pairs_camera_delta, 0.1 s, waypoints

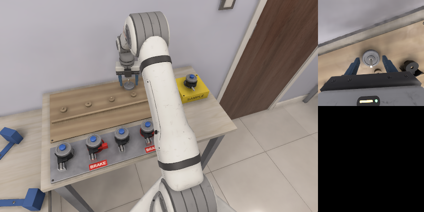R -155 -120 978, -6 65 76, 99 -6 13, 68. Base. Camera 1594, 6 -65 -76

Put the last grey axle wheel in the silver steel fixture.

position x=-1 y=+5 z=+6 rotation rx=+0.1 ry=-0.1 rz=+0.0 | base forward=+1 left=+0 turn_left=+0.0
